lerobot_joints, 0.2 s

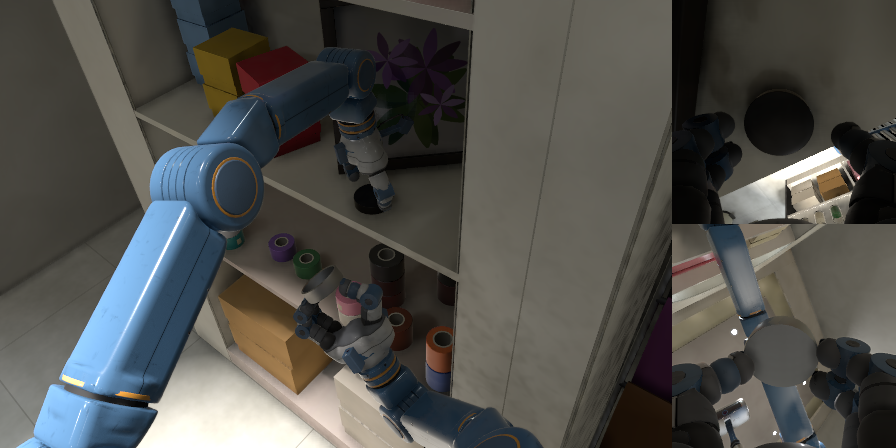R joints -8 100 26 69 88 97 41, 410 258 42, -9 61 79, -54 64 -55, 44, tips 0 -34 108, 15 33 110, -15 32 110. L joints 16 53 -2 40 -14 75 53, 629 391 48, 12 -4 -99, -35 -94 -1, 75, tips 0 50 116, 15 -48 117, -15 -48 117. Torso joints 259. Camera 107 -182 647, 45 60 -66, 73 -67 -10
{"right_j1.pos": -7.7, "right_j2.pos": 100.2, "right_j3.pos": 25.8, "right_j4.pos": 68.7, "right_j5.pos": 88.3, "right_j6.pos": 97.3, "right_j7.pos": 40.9, "right_grip.pos": 38, "right_thumb_x.pos": 0.0, "right_thumb_y.pos": -33.9, "right_thumb_z.pos": 107.7, "right_index_x.pos": 15.5, "right_index_y.pos": 33.1, "right_index_z.pos": 110.2, "right_middle_x.pos": -15.5, "right_middle_y.pos": 32.2, "right_middle_z.pos": 109.8, "left_j1.pos": 15.8, "left_j2.pos": 53.1, "left_j3.pos": -2.1, "left_j4.pos": 39.7, "left_j5.pos": -13.5, "left_j6.pos": 75.4, "left_j7.pos": 53.3, "left_grip.pos": 66, "left_thumb_x.pos": 0.0, "left_thumb_y.pos": 49.9, "left_thumb_z.pos": 115.6, "left_index_x.pos": 15.1, "left_index_y.pos": -48.2, "left_index_z.pos": 117.4, "left_middle_x.pos": -15.0, "left_middle_y.pos": -48.1, "left_middle_z.pos": 117.4, "t1.pos": 259.1}

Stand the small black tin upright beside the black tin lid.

{"right_j1.pos": -7.7, "right_j2.pos": 100.2, "right_j3.pos": 25.8, "right_j4.pos": 68.8, "right_j5.pos": 88.3, "right_j6.pos": 97.3, "right_j7.pos": 40.8, "right_grip.pos": 26, "right_thumb_x.pos": 0.0, "right_thumb_y.pos": -20.0, "right_thumb_z.pos": 100.4, "right_index_x.pos": 14.3, "right_index_y.pos": 20.3, "right_index_z.pos": 104.2, "right_middle_x.pos": -14.8, "right_middle_y.pos": 21.6, "right_middle_z.pos": 105.0, "left_j1.pos": 18.8, "left_j2.pos": 41.9, "left_j3.pos": 1.3, "left_j4.pos": 56.4, "left_j5.pos": -9.8, "left_j6.pos": 69.2, "left_j7.pos": 49.4, "left_grip.pos": 66, "left_thumb_x.pos": 0.0, "left_thumb_y.pos": 50.5, "left_thumb_z.pos": 115.6, "left_index_x.pos": 14.8, "left_index_y.pos": -48.6, "left_index_z.pos": 117.3, "left_middle_x.pos": -14.6, "left_middle_y.pos": -48.2, "left_middle_z.pos": 117.3, "t1.pos": 259.1}
